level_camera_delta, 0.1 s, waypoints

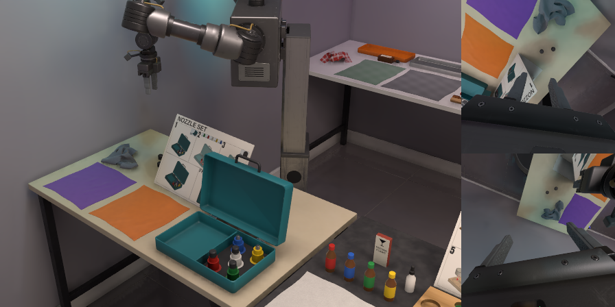R -368 679 2354, 0 100 0, -11 0 -99, 110. L -333 861 2175, 0 100 0, 35 0 94, 44. Base. Camera 1230, -1 47 88, 100 2 0

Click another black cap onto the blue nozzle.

R499500499500500500500 L499500499500499500500 B496500478
